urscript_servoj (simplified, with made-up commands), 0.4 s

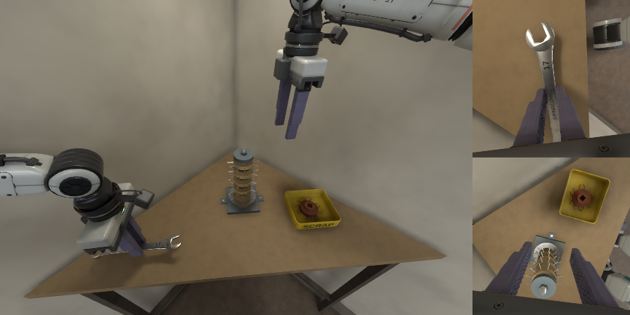R joints 121 28 -107 71 -64 98 127, 531 -192 282, 0 0 -100, -100 -6 0, 60. L joints 114 47 -125 121 96 -67 -23, 380 208 57, 0 0 -100, -100 1 0, 17. Torso joints 327. Base. Camera 154 -11 507, 77 -11 -64, -14 -99 0
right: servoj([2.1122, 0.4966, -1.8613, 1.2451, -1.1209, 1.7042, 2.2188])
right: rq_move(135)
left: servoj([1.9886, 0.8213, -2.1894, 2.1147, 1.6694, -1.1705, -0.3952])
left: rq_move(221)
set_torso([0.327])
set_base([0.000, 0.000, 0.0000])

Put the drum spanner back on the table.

right: servoj([2.1130, 0.4959, -1.8615, 1.2446, -1.1208, 1.7056, 2.2191])
left: servoj([1.8499, 0.8661, -2.1777, 2.0939, 1.5403, -1.1329, -0.4602])
left: rq_move(255)
set_base([0.000, 0.000, 0.0001])
